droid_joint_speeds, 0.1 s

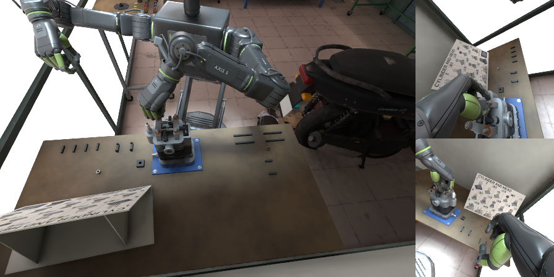R joints 116 72 -76 107 110 -84 27, 406 -269 1095, -9 24 -97, 94 35 0, 15, tips 17 26 107, 17 68 108, 7 43 74, -10 40 66, -21 39 59. L joints 95 26 -64 102 79 -87 34, 469 11 1028, 0 1 -100, -76 65 1, 0, tips 9 -35 124, 21 -55 126, 7 -45 70, -10 -42 62, -22 -40 56. Torso joints 298. Base. Camera 822 246 1498, -54 -10 -83, -24 97 3

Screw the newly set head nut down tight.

[0.00, 0.00, 0.00, 0.00, 0.00, 0.00, 0.00, 0.84, 0.000, 0.000, 0.000, 0.000, 0.000, 0.000, 0.000, 0.000, 0.000, 0.000, 0.000, 0.000, 0.000, 0.000, 0.000, 0.00, 0.00, 0.00, 0.00, 0.00, 0.00, 0.00, 1.00, -0.048, 0.076, 0.021, 0.033, -0.070, 0.030, 0.000, 0.000, 0.000, 0.000, 0.000, 0.000, 0.000, 0.000, 0.000, 0.000, 0.000, 0.000, 0.00]
